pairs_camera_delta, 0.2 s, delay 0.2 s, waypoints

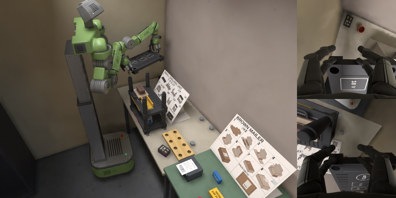R -182 -255 1822, 24 64 73, -68 -43 60, 54, tips 19 -35 146, 18 35 146, -18 36 146, -18 -35 146. L 66 -490 2093, 3 78 62, 67 45 -59, 55, tips 18 36 147, 18 -35 147, -18 -36 147, -18 35 146. Base. Camera 2022, -3 -78 -62

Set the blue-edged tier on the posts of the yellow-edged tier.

R: position x=+4 y=-7 z=+1 rotation rx=+1.7 ry=+0.3 rz=-0.9 thumb thumb_x=+0 thumb_y=+1 thumb_z=+0 index index_x=+0 index_y=+0 index_z=+0 middle middle_x=+0 middle_y=+7 middle_z=+1 ring ring_x=+0 ring_y=+8 ring_z=-1 | L: position x=-4 y=+9 z=-7 rotation rx=-0.9 ry=+0.5 rz=+0.9 grip=+1 thumb thumb_x=+0 thumb_y=+0 thumb_z=-1 index index_x=+0 index_y=+0 index_z=+0 middle middle_x=+0 middle_y=+6 middle_z=-1 ring ring_x=+0 ring_y=+8 ring_z=+0 | base forward=-22 left=-11 turn_left=+0.9
